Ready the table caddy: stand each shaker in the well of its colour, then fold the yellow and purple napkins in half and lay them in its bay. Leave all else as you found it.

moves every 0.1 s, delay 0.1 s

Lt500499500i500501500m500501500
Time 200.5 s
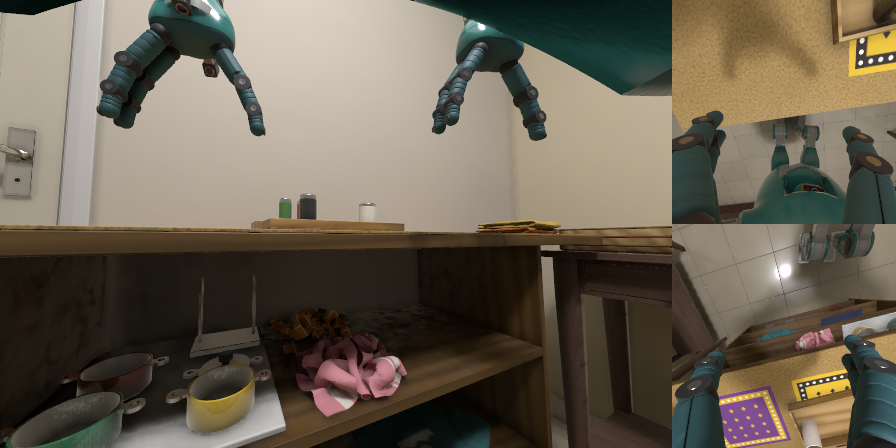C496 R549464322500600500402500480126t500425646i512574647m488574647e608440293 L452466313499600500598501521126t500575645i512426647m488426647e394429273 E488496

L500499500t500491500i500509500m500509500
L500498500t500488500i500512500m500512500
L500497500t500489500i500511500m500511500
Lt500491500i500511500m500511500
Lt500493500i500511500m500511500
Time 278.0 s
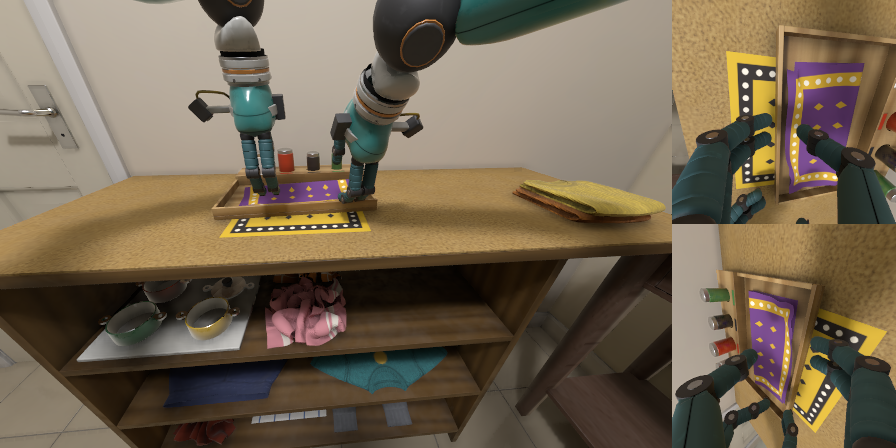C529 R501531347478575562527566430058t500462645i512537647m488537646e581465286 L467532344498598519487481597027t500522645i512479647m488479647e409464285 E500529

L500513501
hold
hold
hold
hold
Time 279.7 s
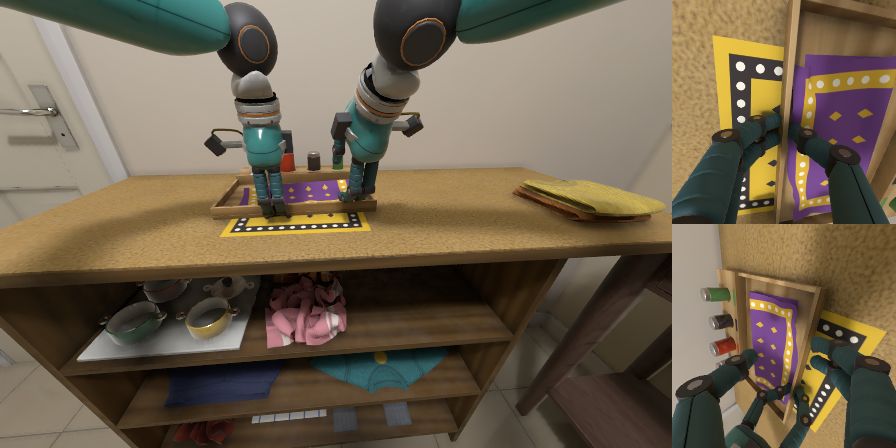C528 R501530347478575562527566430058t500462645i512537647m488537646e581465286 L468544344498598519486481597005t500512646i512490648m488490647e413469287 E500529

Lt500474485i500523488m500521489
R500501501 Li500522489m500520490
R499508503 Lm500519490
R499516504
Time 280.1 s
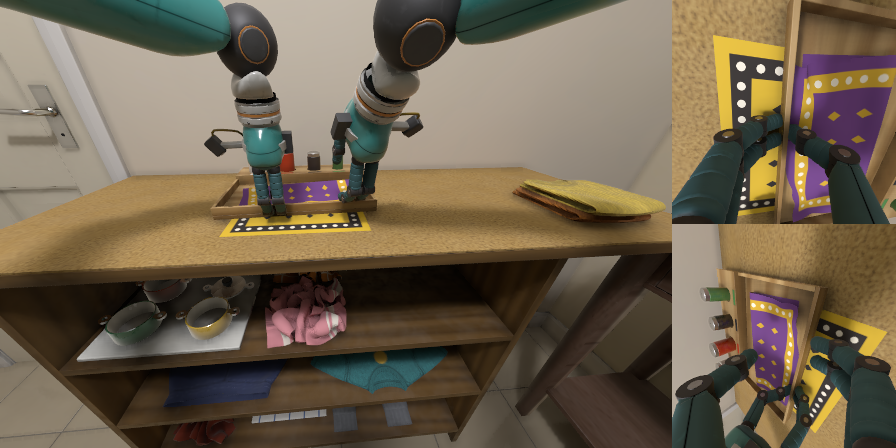C528 R501531347478575562527566430058t500462645i512537647m488537646e581465286 L468544344498598519486481597001t500510645i512492647m488492646e413469287 E500529

R499520504 L500497501
R499520504 L500492501
R500516503 L500488502
R500510500 L500485502
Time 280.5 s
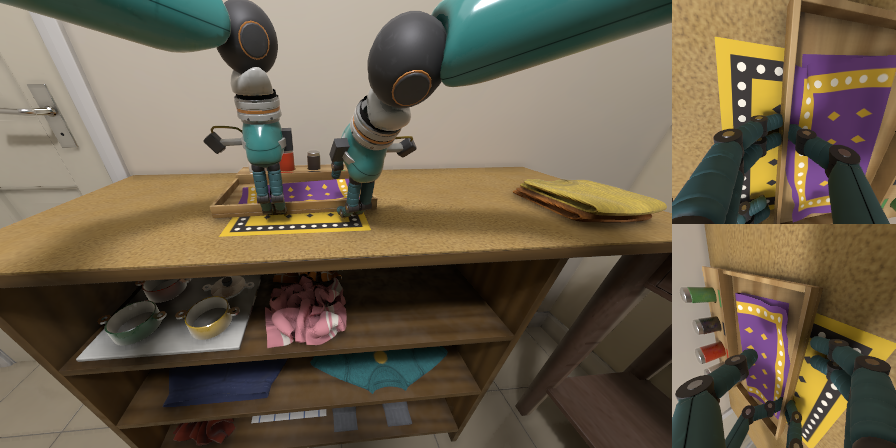C529 R500539349478575562527566430058t500462645i512537647m488537646e579470287 L468542343498598518486482597001t500510645i512492647m488492646e413469287 E500529

R500506499 L500490501
hold
hold
hold
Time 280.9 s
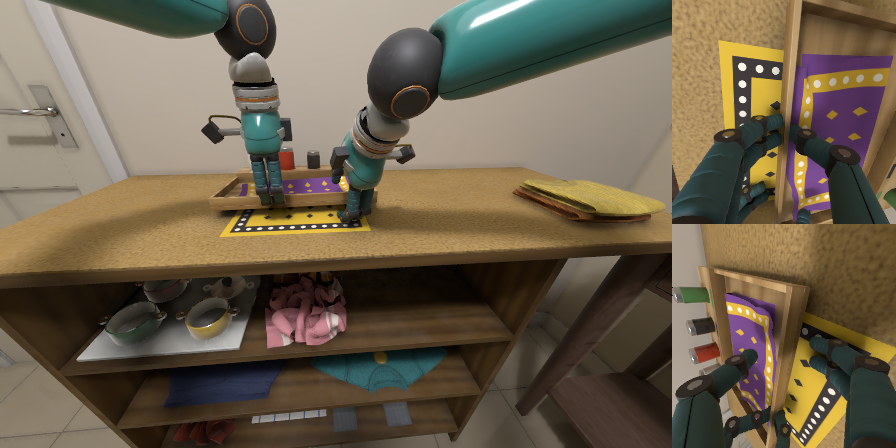C528 R500541349478575562527566430057t500462645i512536647m488536646e579472287 L468539344498598518486482597001t500510645i512492647m488492646e413467287 E500529

Ri500502500m500502501
R502502499
R507502495i500503500
R514502491m500503501e514496495
R522502486
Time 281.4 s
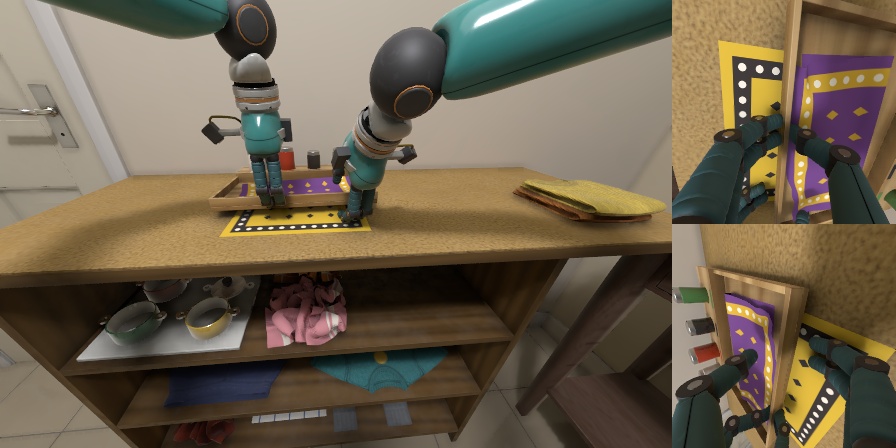C529 R501541348478575562527566430056t500462645i512535646m488535647e580472286 L468540344498598518486482597001t500510645i512492647m488492646e413467287 E500529

R526501483i500504500m500505500 L500498500
R527502482i500504501m500505500
R526502483
R526502482m500505500
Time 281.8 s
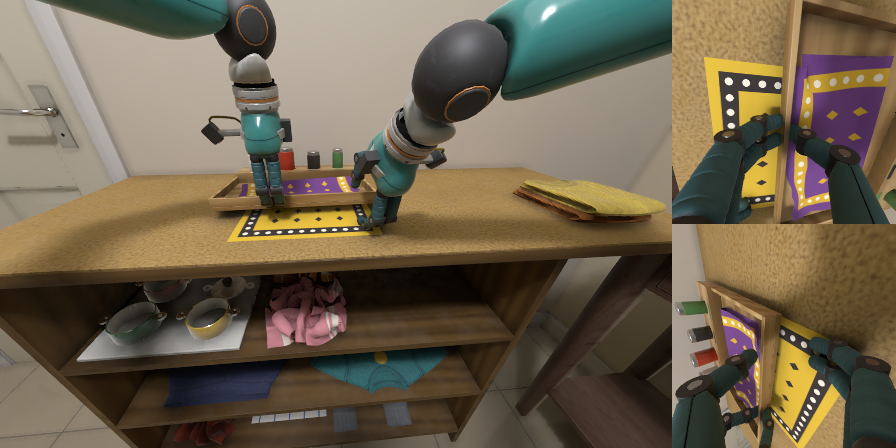C529 R511541341477575562527566430057t500462645i512536646m488535647e590470283 L467540344498598518486482597001t500510645i512492647m488492646e413467287 E500529

R527502482m500505500
R527503482i500505500m500505500
R525503484
R520503487
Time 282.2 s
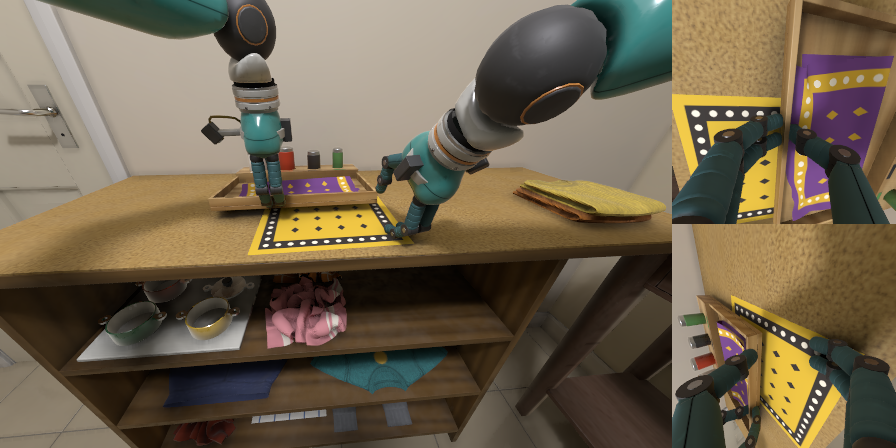C529 R521540334477575563527566430057t500462645i512536647m488536646e600469277 L467540344498598518486482597001t500510645i512492647m488492646e413467287 E500529

R514503490499501500500m500506500
hold
R504502498i500506501m500507501
Ri500507501
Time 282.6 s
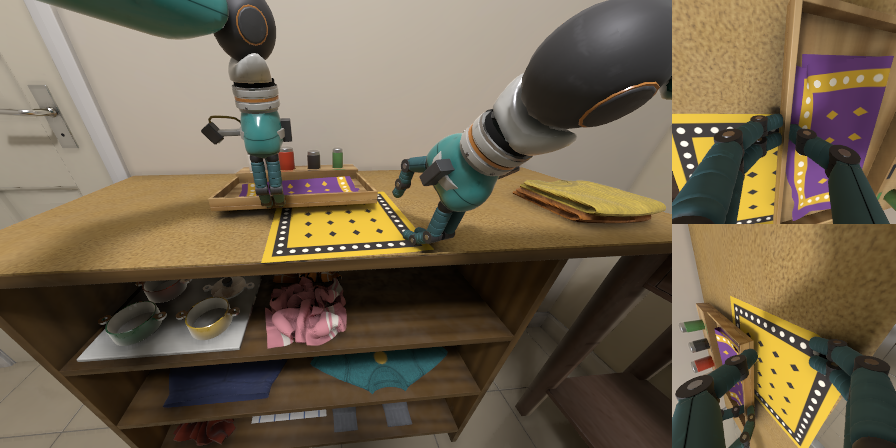C529 R527541331477575562526566430057t500462645i512535646m488536646e605468273 L467540344498598518486482597001t500510645i512492647m488492646e413467287 E500529

hold
hold
R501496501i500507500
R498491506
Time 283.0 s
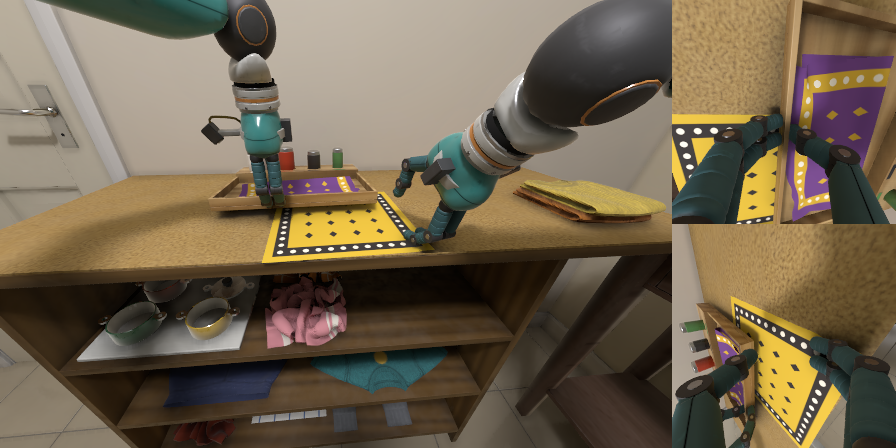C529 R527540331478575562526566430058t500462645i512537647m488537647e606468273 L467540344498598518486482597001t500510645i512492647m488492646e413467287 E500529

R493492515i500504500
R487497522i500497500m500497500
R485500526i500495500m500496499
R486501526m500495499
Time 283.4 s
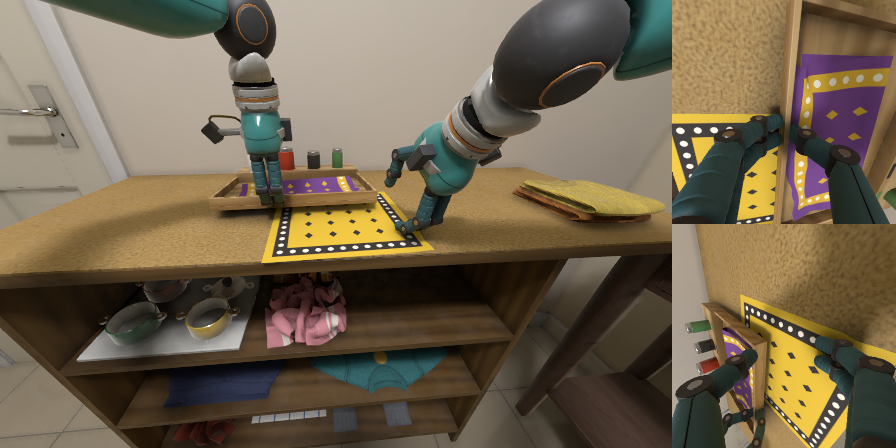C529 R523538338478575562526566429062t500462645i512541647m488541647e602466276 L468539344498598518486482597001t500510645i512492647m488492646e413467287 E500529

R488502524 L500499500
R489503520
R493506511
R499508503
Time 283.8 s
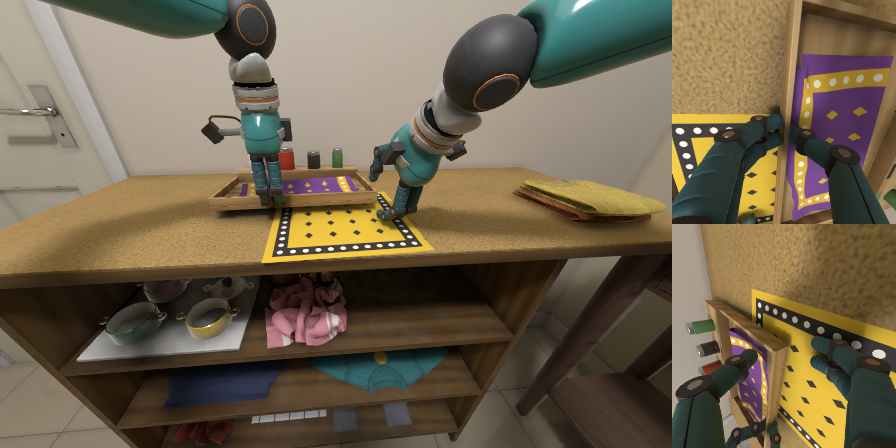C529 R518539347478575562526566429058t500462645i512538647m488537646e594467280 L468539344498598518486482597001t500510645i512492647m488492646e413467287 E500529

R508506500
R516503499
R524502499
R530502498m500502501
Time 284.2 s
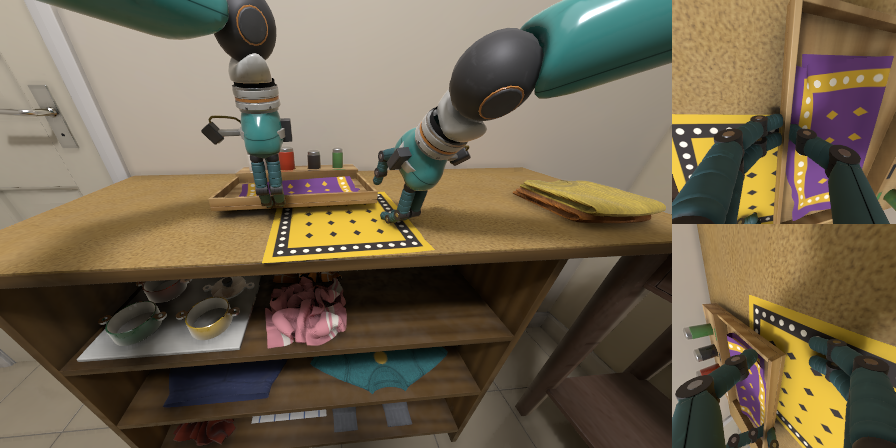C529 R522541348478575562526566429056t500462645i512535646m488535646e595468280 L468540344498598518486482597001t500510645i512492647m488492646e413467287 E500529

R534501498500501500500i500503500
R534501497i500504500m500503501
R533502497
R533502498i500504500
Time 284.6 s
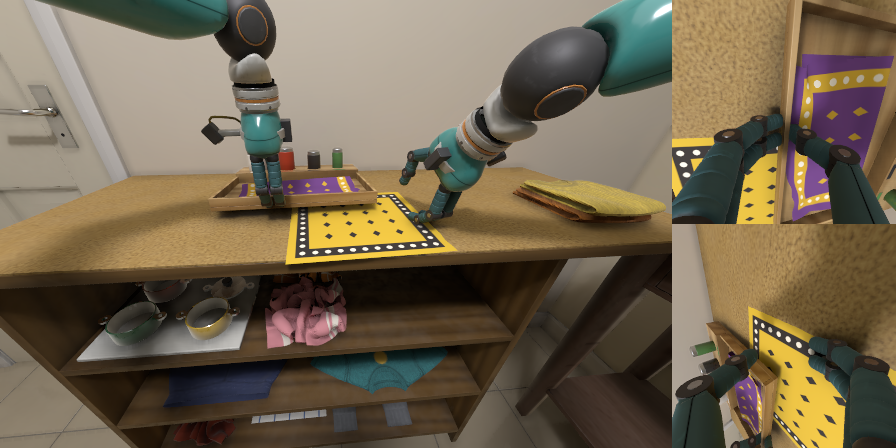C529 R535541347478575562525566429056t500462645i512535646m488535647e604466274 L467540344498598518486482597001t500510645i512492647m488492646e413467287 E500529

R533502498500501500500m500504500
R534502498i500505500
R534502498m500505500
R534502498500501499500i500505501
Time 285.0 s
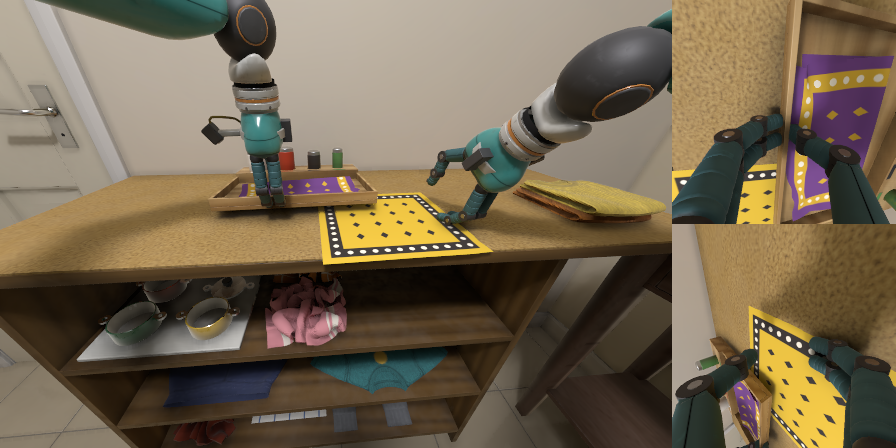C529 R549541346478575562525566429057t500462645i512536646m488536646e612464267 L467540344498598518486482597001t500510645i512492647m488492646e413467287 E500529

R534502498i500505501
R534502498
R535502498500501500500i500505501
R535502498m500505501
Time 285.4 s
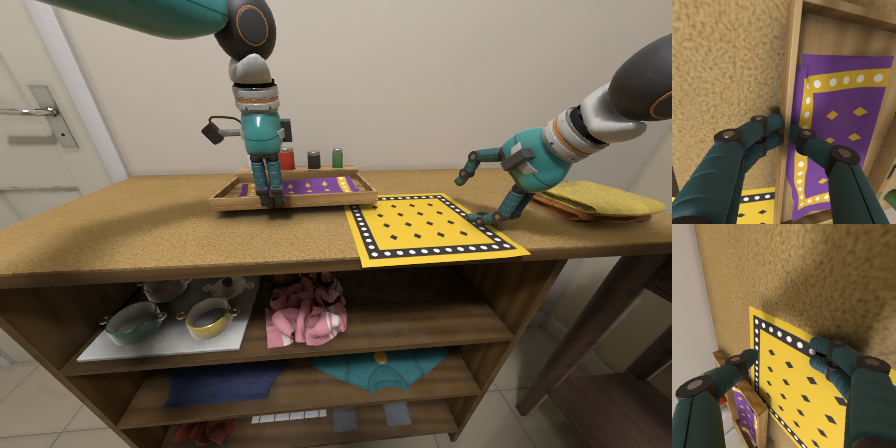C529 R562541345479575563524566429057t500462645i512536646m488537646e618461261 L468540344498598518486482597001t500510645i512492647m488492646e413467287 E500529

R533503498
R532503498500501499500
R526503498i500506500
R519503499
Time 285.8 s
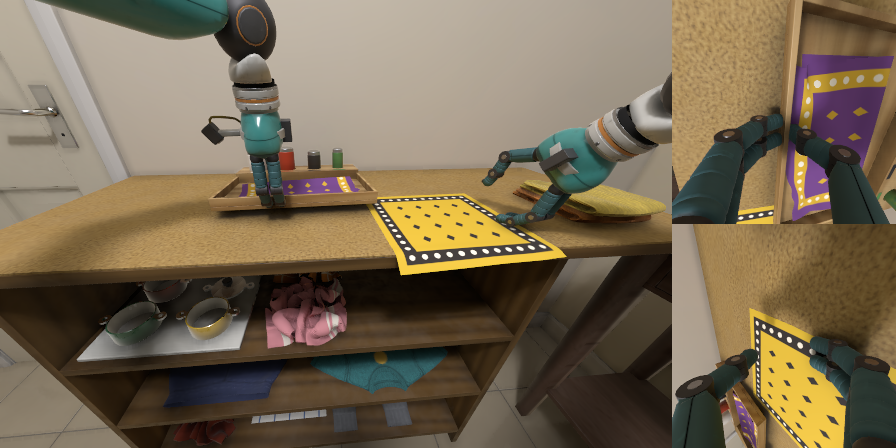C529 R575541344480575563523566429057t500462645i512536647m488536647e622458255 L468540344498598518486482597001t500510645i512492647m488492646e413467287 E500529

R511503499
R507503499m500505500
hold
hold
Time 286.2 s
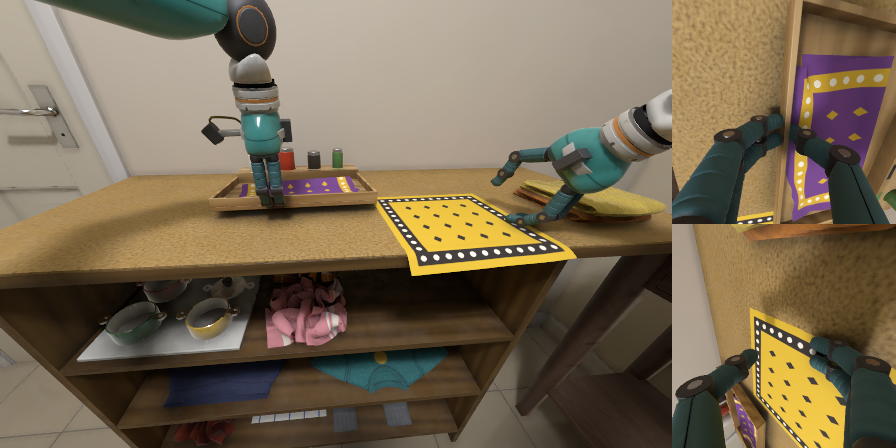C529 R578540344480575563523566429058t500462645i512537646m488537647e623457253 L468540344498598518486482597001t500510645i512492647m488492646e413467287 E500529

Ri500506501
hold
L501499500
R506503499 L501503500
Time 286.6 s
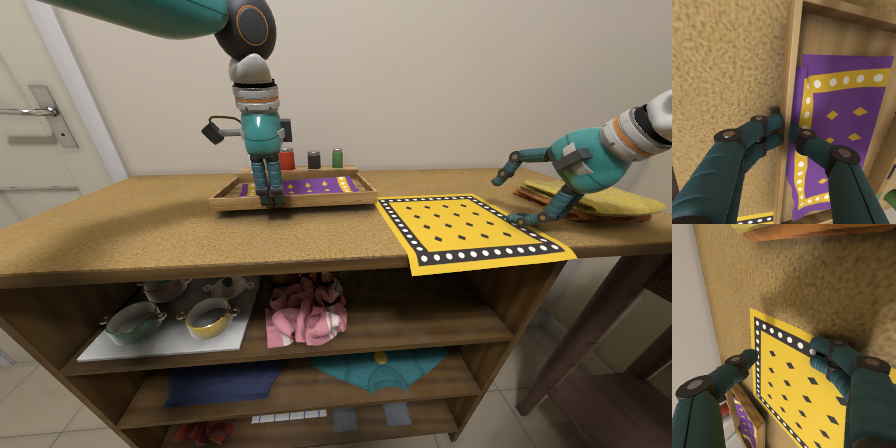C529 R578540344480575563523566429058t500462645i512537647m488537647e623457253 L468540344498598518486482597001t500510645i512492647m488492646e413467287 E500529

R508503499 L500508499
R509503499 L500510499
R508503499 L501509500
R506503499 L501505500
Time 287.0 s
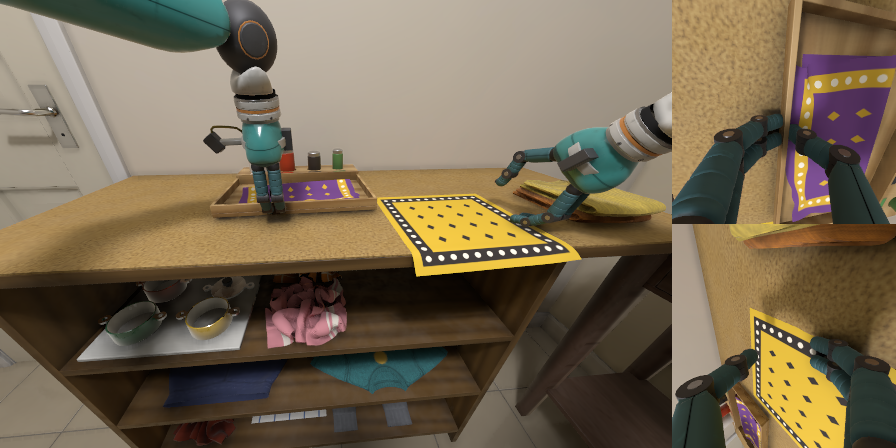C529 R580540344480575563523566429058t500462645i512537647m488537647e623457252 L468543344498598518486482597001t500510645i512492647m488492646e413469287 E500529

hold
Ri500506500
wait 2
Lt500478487i500519490m500517491
Lt500492495i500505496m500504497
Lt500515500i500483500m500485500
Ri500507500 Lt500522501i500475500m500478501
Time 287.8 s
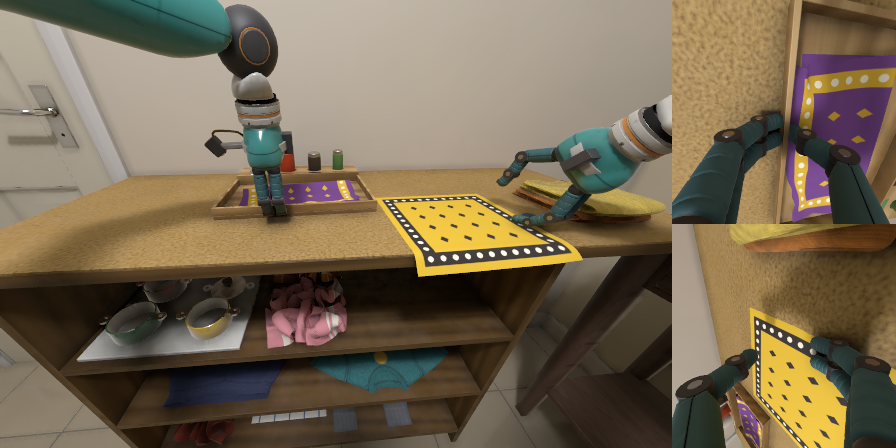C528 R581540344480575563523566429058t500462645i512537647m488537647e624457252 L468544344498598518486482597001t500510645i512492647m488492646e413470287 E500529

Lt500524501i500474500m500477501
Lt500520501i500480500m500480501
Lt500510500i500490500m500488500
Li500493500
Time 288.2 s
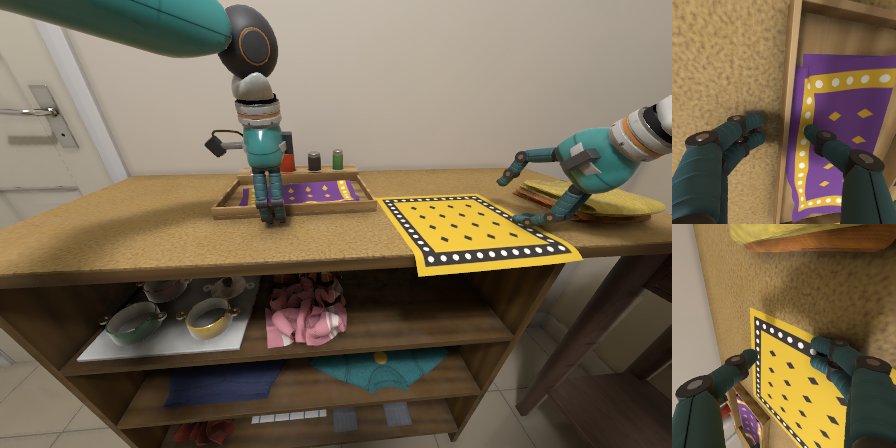C528 R581540344480575563523566429058t500462645i512537646m488537647e624457252 L468544344498598518486482597047t500533646i512468646m488470647e413470287 E500529

Li500495500m500495500
Li500495500m500496500
Ri500506501 Lm500496500
Rm500504501 L500500500m500496500
L501496499
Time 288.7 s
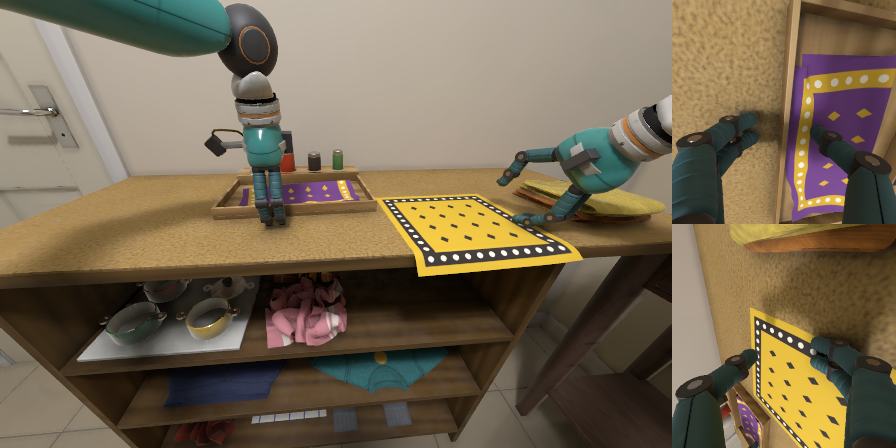C528 R581540344480575563523566429058t500462645i512537646m488537647e624457252 L468544344498598518486482597057t500538646i512463646m488464646e413470287 E500529

L501485499
Rm500504500 L507476497502501500500i500501500m500501500
L522479486508503500500
L536488476513505500500i500502500
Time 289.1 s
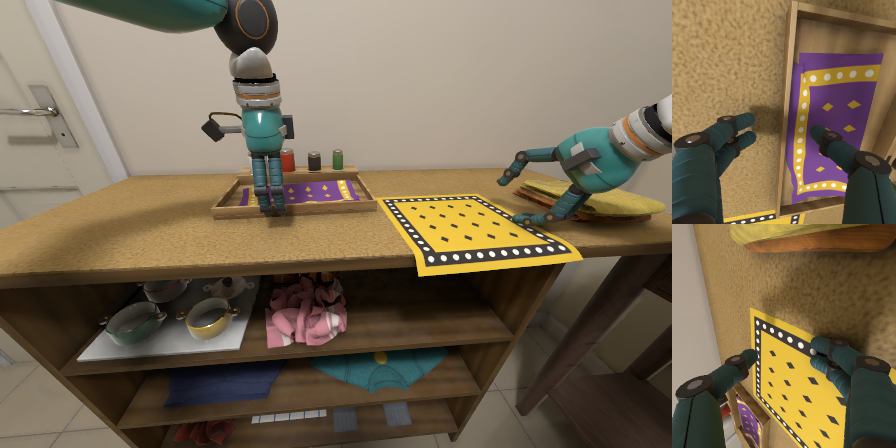C528 R581540344480575563523566429058t500462645i512537647m488537647e624457252 L470537342498598521487479597060t500538646i512461646m488461647e412467287 E500529

Rm500503500 L544496470516506500500
R503501497 L547501469516507500500m500501500e518497505
R503494491501500500500 L547503469516507500500i500501500
R503488483502500501500i500506500 L547503468517507500500
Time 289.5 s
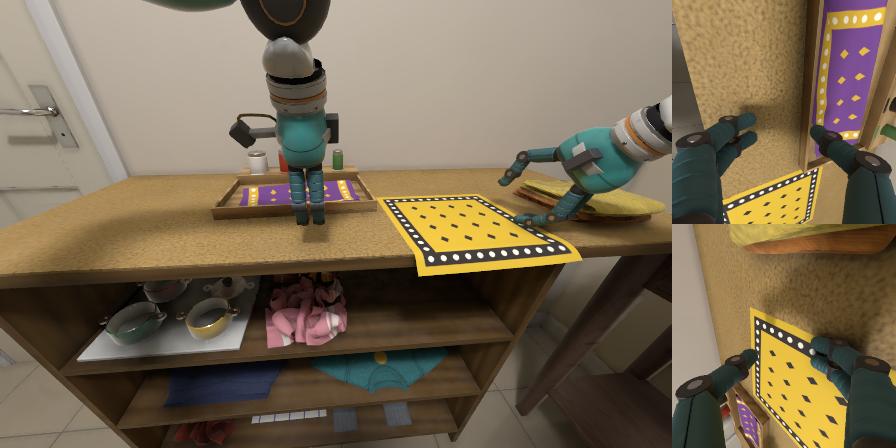C529 R581540343480575563524566429059t500462645i512538647m488538647e624457252 L489535330501590543496457590058t500538646i512462646m488462647e416464288 E500529

R503491473505499502500i500501500m500499500 L546503468517507500500
R503497464506498502500i500496499m500498500 L545503469516507499500
R503501461506498502500i500495499m500497500 L545503470516507499500
R503501462507499503500 L545503470516507500500
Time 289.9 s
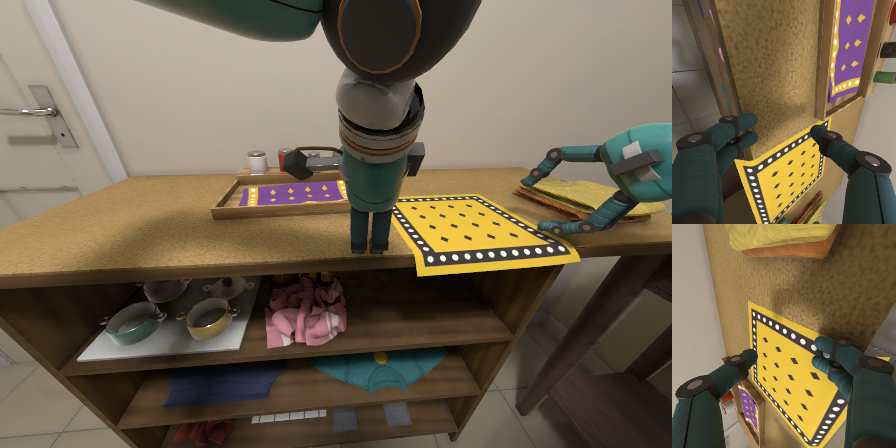C528 R582537331478570568523571434060t500462645i512540647m488539647e629456240 L509536317508577563504436577058t500538646i512463646m488463647e432468290 E500529

R503501461507499503500i500498500 L546504469516507500500
R503504463507499502500 L542508472515506500500
R503512469506499502500 L529520480511504500500
R502522477504499502500 L515531491506503500500
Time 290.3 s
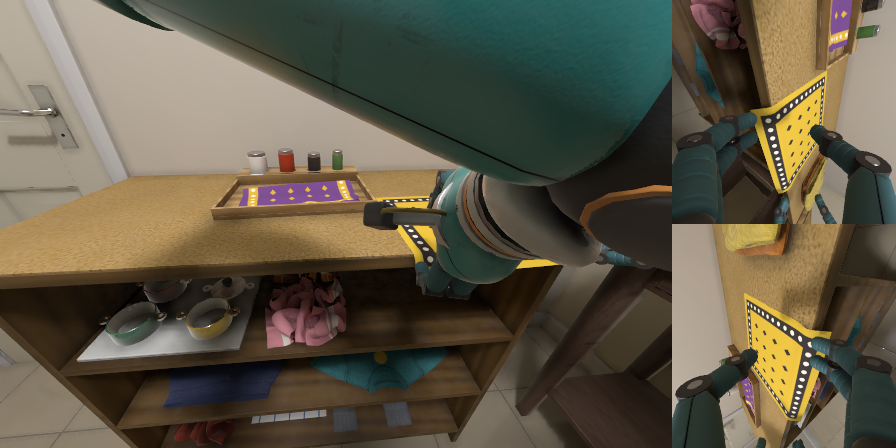C528 R583538315475562574521579442058t500462645i512537646m488537647e634456226 L528538305515561578511421560058t500538646i512463646m488463647e454474288 E500529

R501530489502499501500 L505534500
R499531501 L500530508
R498523513e498519517 L498519517500500500500
R498512521e496513519 L498507524
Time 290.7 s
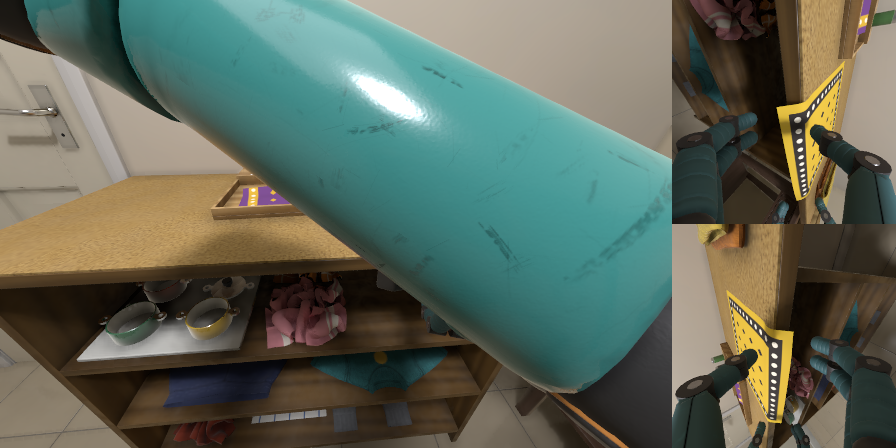C529 R584550311473560576521580444058t500462645i512537647m488537647e635463225 L530551306516558580512419557058t500538646i512463646m488463647e460483285 E500529

R498504524e497508515 L498501525
R499502519 L498500520
R500500510 L499500510
hold
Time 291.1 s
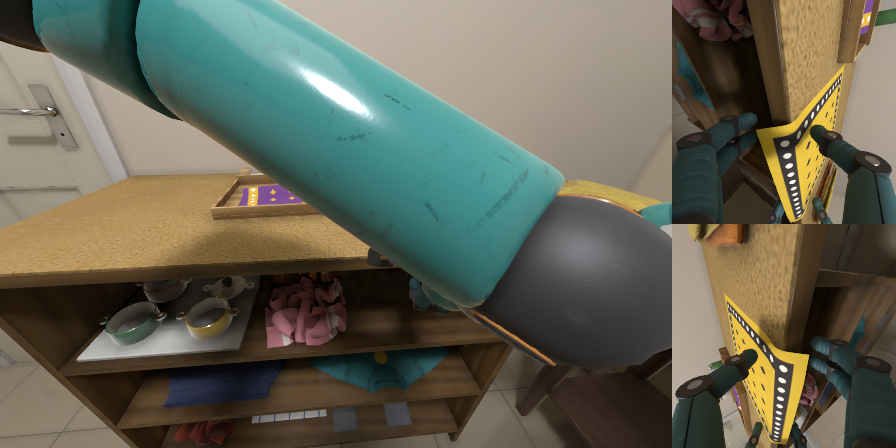C529 R583551320473559576521580444058t500462645i512537647m488537647e634467231 L529552315516558580512418557058t500538646i512463646m488463647e457482286 E500529

hold
L500500500
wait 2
R500498498t500505500i500495500m500495500 L500496497t500495500i500505500m500505500
R500495496 L499492495
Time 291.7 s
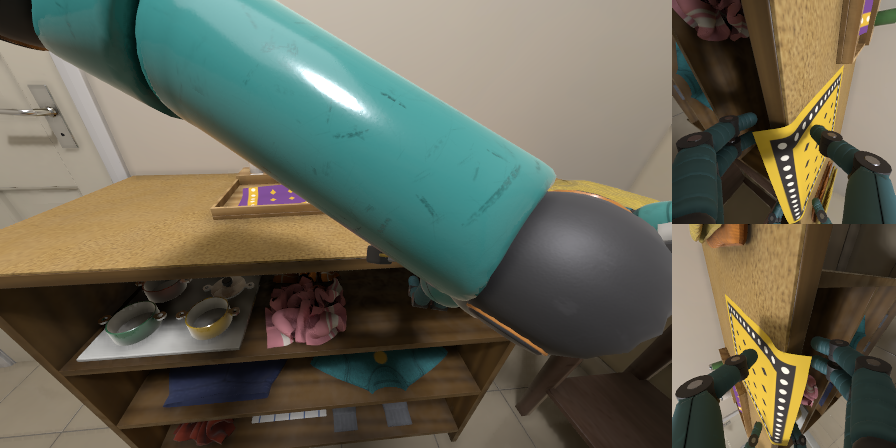C529 R583551320473560576521580444058t500462645i512537647m488537647e633467232 L529552315516558580512419557058t500538646i512463646m488463647e457482286 E500529

R500492494t500505500i500495500m500495500 L499491494t500495500i500505500m500505500
R500492493t500505500i500495500m500495500 L499492493t500495500i500505500m500505500
R501492495t500505500i500495500m500495500 L500492495t500495500i500505500m500505500
R501492498t500505500i500495500m500495500 L500492498t500495500i500505500m500505500
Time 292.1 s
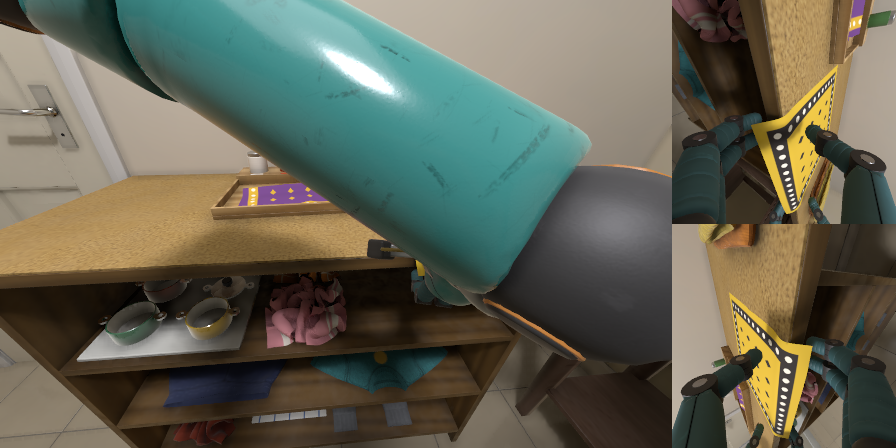C529 R583548317473560576521580444046t500468645i512532647m488531647e634464230 L529548312516558580512418557046t500532646i512469647m488469647e456480287 E500529

R500492500t500505500i500495500m500494500 L499492500t500495500i500505500m500505500
R500493501t500505500i500495500m500495500 L499493501t500495500i500505500m500505500
R501495500t500505500i500495500m500495500 L500495500t500495500i500505500m500505500
Rt500505500i500495500m500495500 L500498499t500495500i500505500m500505500
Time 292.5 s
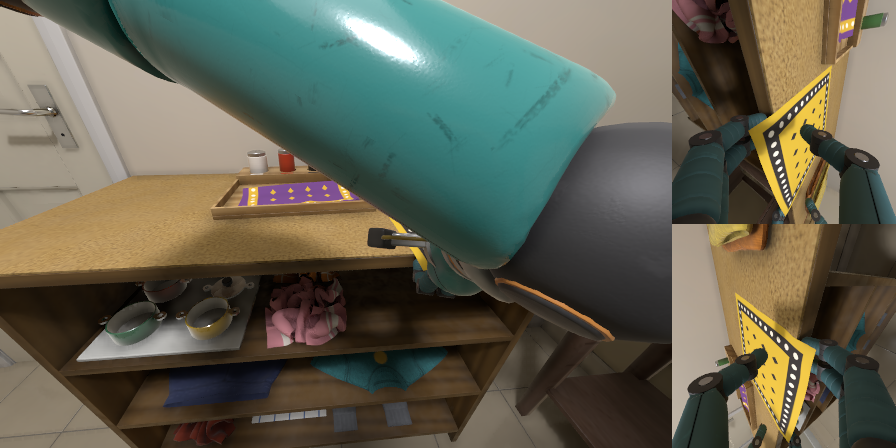C529 R583545317473560576521580444034t500474645i512526647m488525647e634462229 L529545312516558580512418557034t500526646i512474647m488474647e456478287 E500529

R500500499t500505500i500495500m500495500 Lt500495500i500505500m500505500
R500501499t500505500i500495500m500495500 L499501499t500495500i500505500m500505500
R500501499t500505500i500495500m500495500 L499502499t500495500i500505500m500505500
R501502498t500505500i500495500m500494500 L500502498t500495500i500505500m500505500
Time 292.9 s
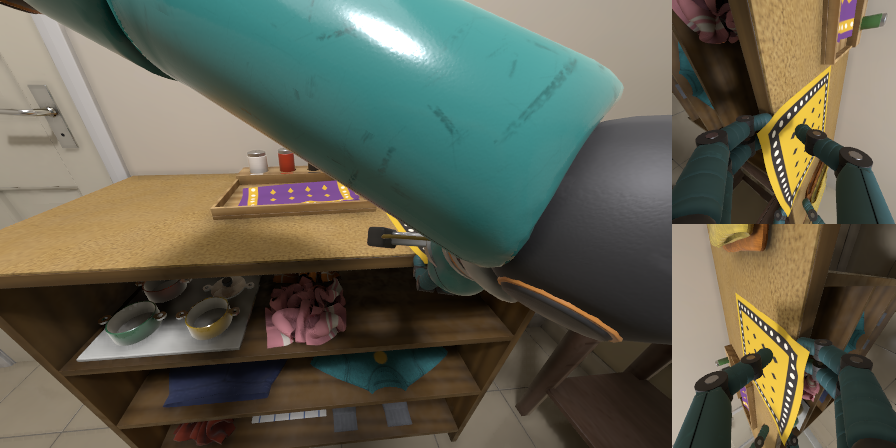C529 R584545317473560576521580444023t500480645i512521647m488520647e634461228 L528545312516558580512419557023t500520646i512480647m488480647e456478287 E500529

Rt500505500i500500499m500494500 L500502498t500495500i500505500m500505500
R501502499t500505500i500502500m500494500 L500502498t500495500i500505500m500505500
R500502499t500505500m500494500 L499502498t500495500i500505500m500505500
R500502498t500505500m500494500 L499502499t500495500i500505500m500505500
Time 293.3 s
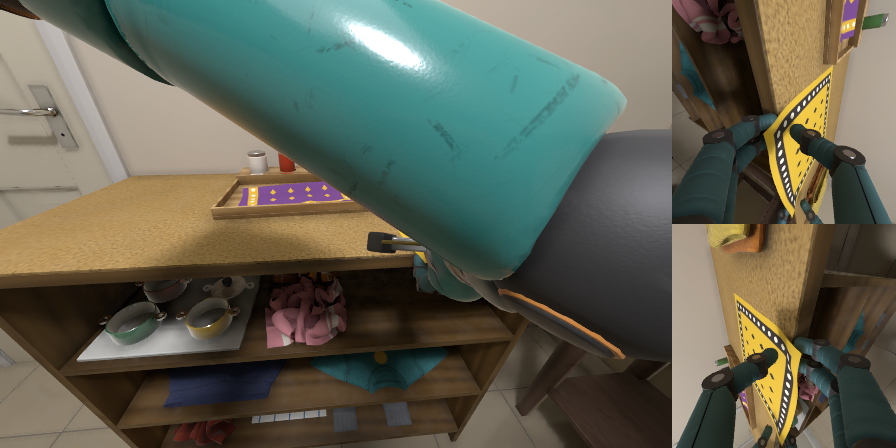C529 R584546316473560576521580444014t500486645i512520646m488513647e634462228 L528546311516558580512419557012t500514646i512485647m488485647e456479287 E500529

R501502498t500505500m500494500 L499502499t500495500i500505500m500505500
R501502498t500505500m500494500 L500502498t500495500i500505500m500505500
R501502498t500505500m500494500 L500502498t500495500i500505500m500505500
R500502498t500505500m500494500 L499502498t500495500i500505500m500506500
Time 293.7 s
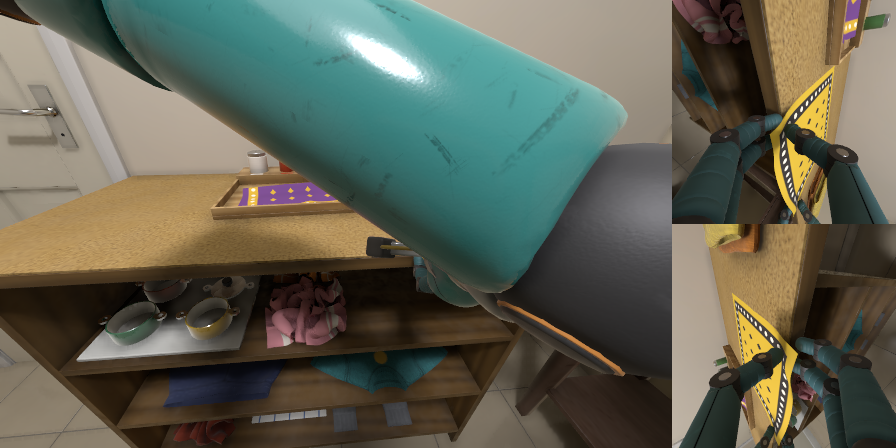C529 R584547315473560576521580444005t500491645i512521647m488507647e634462227 L528546310516558580512418557000t500508646i512491647m488491647e456479287 E500529

Rt500505500m500494499 L499502499t500495500i500505500m500506500
R500500500t500506500 L500500500t500495500i500505500m500506500
R500493502499500500500t500504498i500498499 L500493502499500500500i500506499m500506499
R500486505498500500500t500507497i500494499m500492497 L500485505498500500500t500495498i500504498m500505498
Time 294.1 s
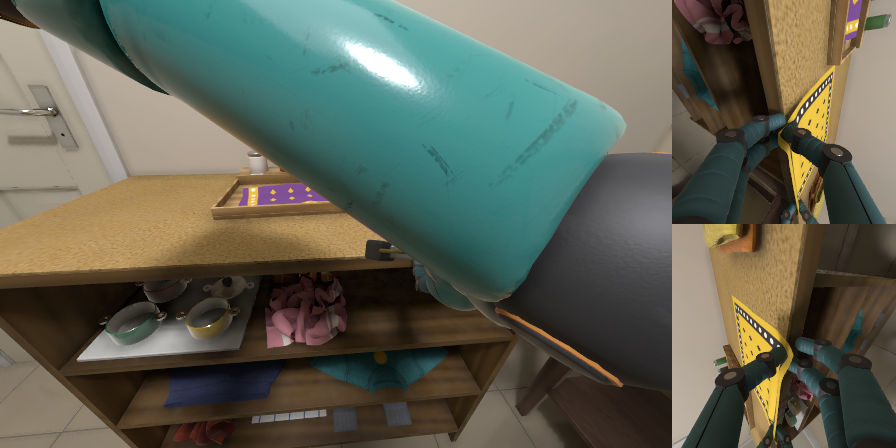C529 R584547315473560576521580444002t500494647i512521647m488505648e634462227 L528547310516558580512419557000t500506647i512494648m488494648e456480287 E500529

R500481508496500499500t500510495i500491498m500489495 L499480508496500499500t500491496i500508497m500508497
R500480509493500499500t500510495m500489495 L499479509493500499500t500490495i500508496m500509496
R499482508492500499500 L499483508492500500500t500492496i500507497m500507497
R500485507492500499500m500489495 L500486507492500500500
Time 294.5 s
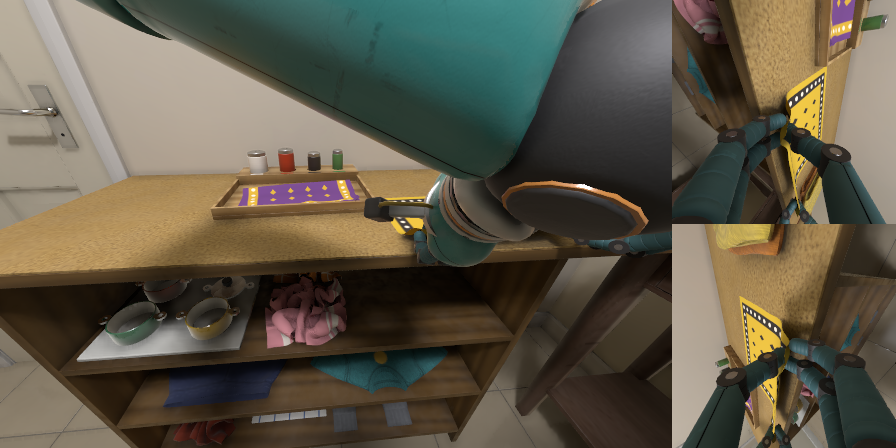C529 R584539318473565571522576438000t500496645i512513645m488504648e633456228 L528538313516564575511423563000t500505647i512494648m488495648e452474289 E500529

R500491504494500500500 L500491504495500499500t500492497e494489502
L500496502498500499500
hold
R500500500
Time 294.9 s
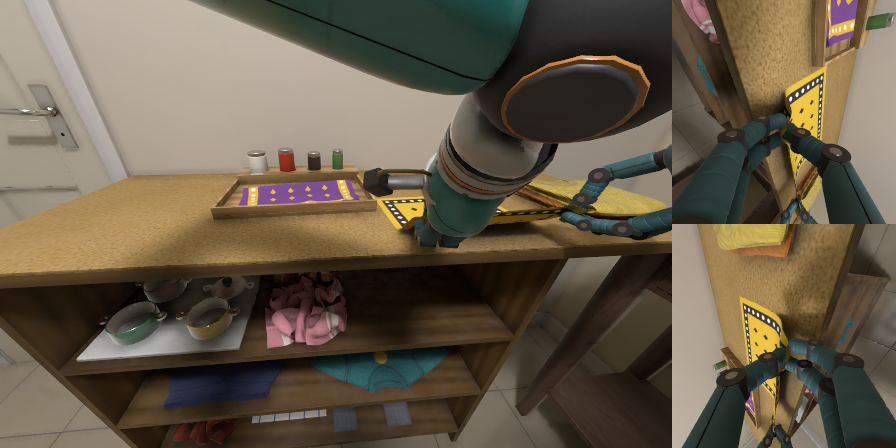C529 R584536320474570566522571433000t500496645i512512645m488504648e632451230 L528535315517568571511427568000t500506647i512494648m488495648e450469289 E500529

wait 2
R499491503499500500500 L500492503499500500500
R500482506498500500500 L500482506498500500500
R500472510497500499500 L499471509497500500500
R499465512496500499500 L499465511496500500500
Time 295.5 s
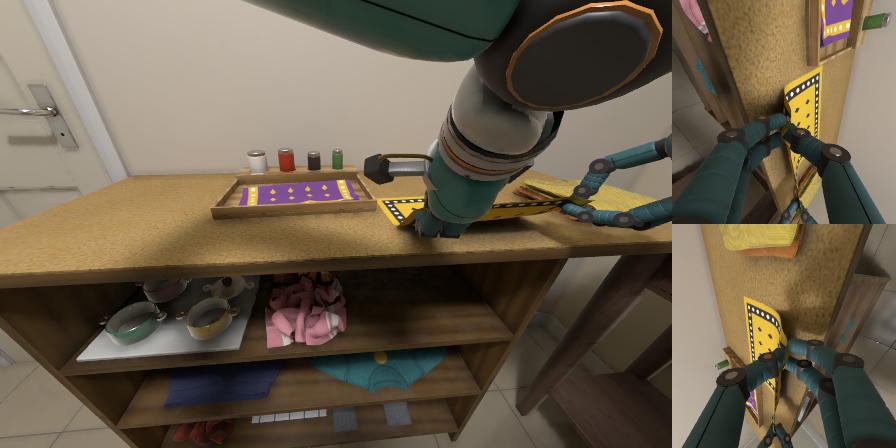C529 R584532321474571566521571432000t500496645i512512645m488504648e632449230 L528532316517569570511428568000t500505647i512494648m488495648e449467290 E500529

R498458513495500500500 L498458513495500499500
R496454514494500500500 L496453514494500499500
R493450513494499500500 L493450513493500499500
R489449510493499499500 L490451511493500500500
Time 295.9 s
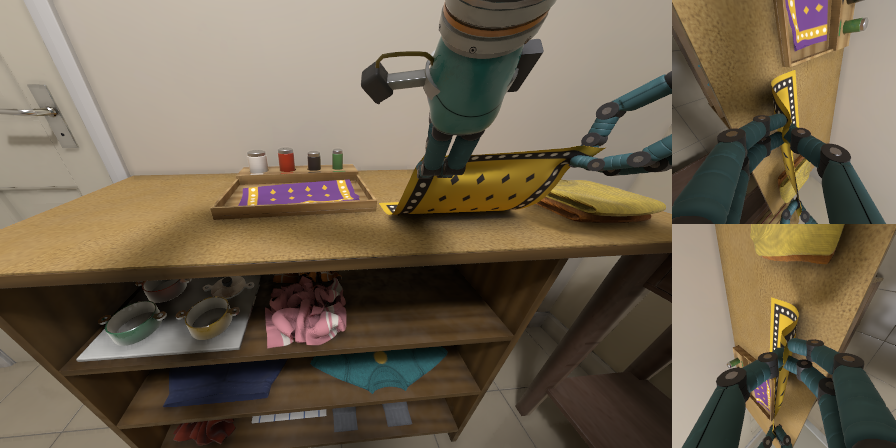C529 R583515327475575561522565428000t500496645i512512645m488504648e630444229 L527514321517574565510433573000t500505647i512494648m488495648e444456290 E500529

R485450508493500499500 L486453509493500500500
R481452506493500499500e489485517 L482454507493500499500
R473459505493500500500e486483521 L473460505494500499500
R463466503494499500500 L463468502495499499500
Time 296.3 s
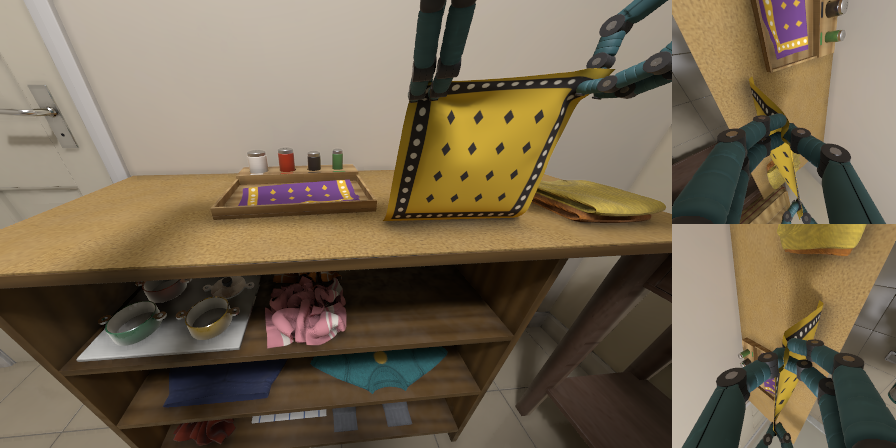C529 R577493330475581552523557421000t500496645i512512645m488504648e627439234 L521494325518580557510441580000t500505647i512494648m488495648e436445288 E500529

R455480501496499499500 L455482499496499500500
R450490500498499499500 L450490498498499500500e454494489
R448498498499499500500 L448498497498498500500
R448500498499498500500 L448501496
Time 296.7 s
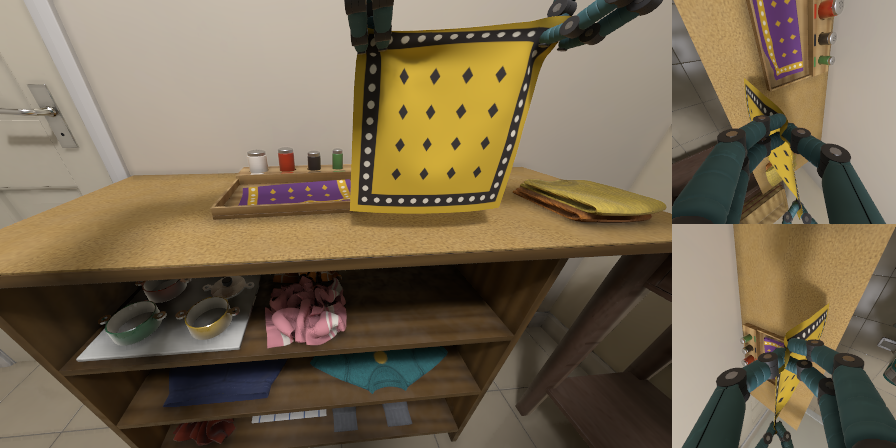C529 R558483331475585546524552418000t500496645i512512645m488504648e620433246 L502484325518583553508445583000t500505647i512494648m488495648e418441284 E500529

R448501498e475489527 L448501496499498500500
R448501498499498500500e471488527 L447501496499498500500
R448501498e468489527 L448500496
R448502498499499500500e466490526 L448501496498499500500
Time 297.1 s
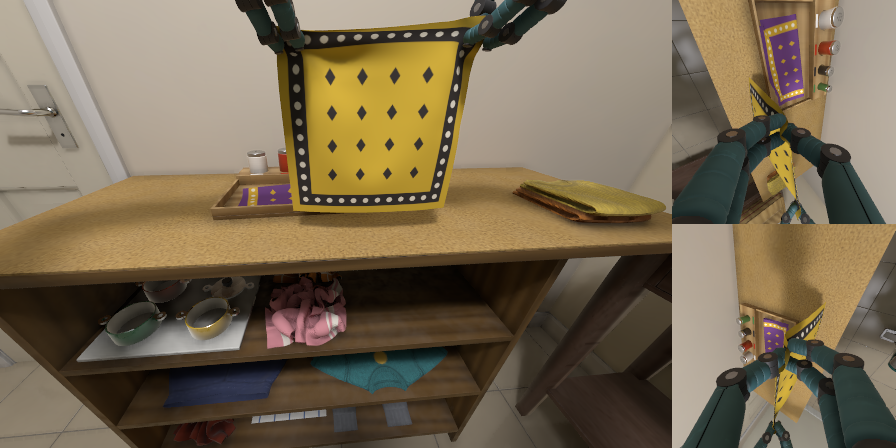C529 R536483331474585545526551418000t500496645i512512645m488504648e609429257 L480485323517584552506447584000t500505647i512494648m488495648e398442276 E500529

R450502499499498500500 L449503497498498500500
R452502500 L452503498
R465513503 L465513502
R481521508 L482520507500499501500
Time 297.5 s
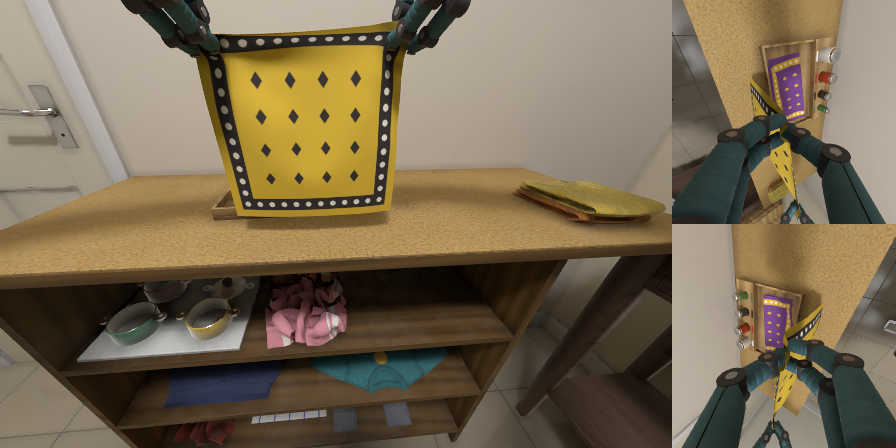C528 R514485330473586543528550418000t500496645i512512645m488504648e594426268 L458486322516585551504448585000t500505647i512494648m488495648e380444263 E500529

R494521518e488509512 L493521517
R497514526501499501500e489509511 L497515527501499500500
R496508532e488511512 L496509532
R494506533502500500500e485512513 L494506533502500500500
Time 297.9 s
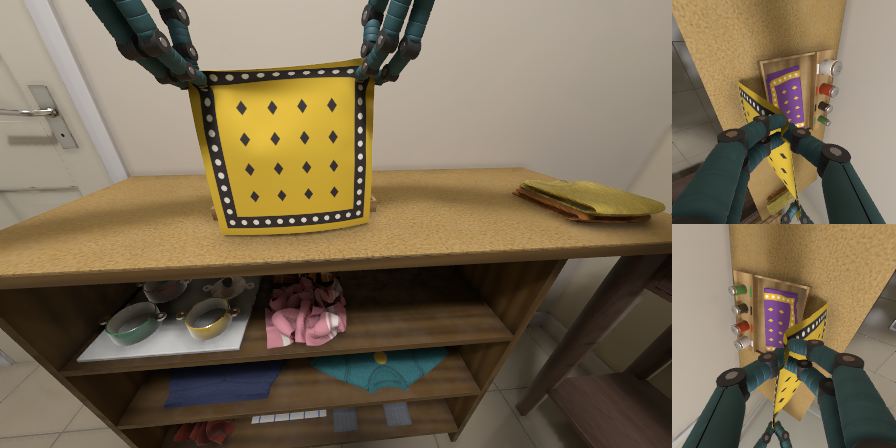C529 R508492337472586543528550418000t500496645i512512645m488504648e587429274 L452493328515585551504448585000t500505647i512494648m488495648e378448262 E500529

R494504534503500501500e484510512 L495504534
R495505534503500501500 L496506534503500501500
R496510533503500500500 L496510533504500501500e509506510
R495512532504500501500 L495512532504500500500
